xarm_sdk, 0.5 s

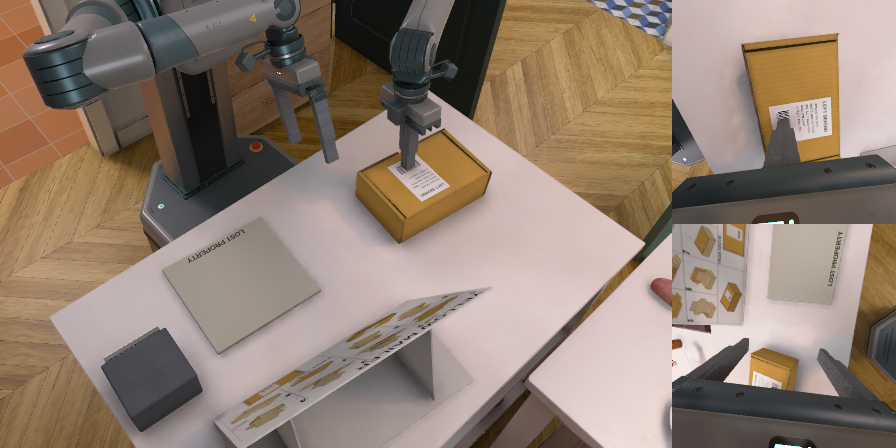R 595 -142 202, 42 -6 -91, -89 14 -42, 128. L 685 48 90, 14 -2 -99, 98 -16 14, 0. Base. Camera 1187 -677 1021, -42 43 -80, 69 72 3
right.set_servo_cartesian([594.7, -141.6, 201.9, -155.0, 0.3, -99.0])
right.set_gripper_position(847)
left.set_servo_cartesian([685.0, 48.1, 89.7, 171.7, 0.1, 80.9])
left.set_gripper_position(0)
base.move(0.0, 0.0, 0.0)

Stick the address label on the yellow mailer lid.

right.set_servo_cartesian([594.9, -141.3, 201.7, -155.0, 0.2, -99.0])
right.set_gripper_position(850)
left.set_servo_cartesian([675.7, 54.4, 130.4, 171.9, 0.1, 80.8])
base.move(0.0, -0.1, 0.0)
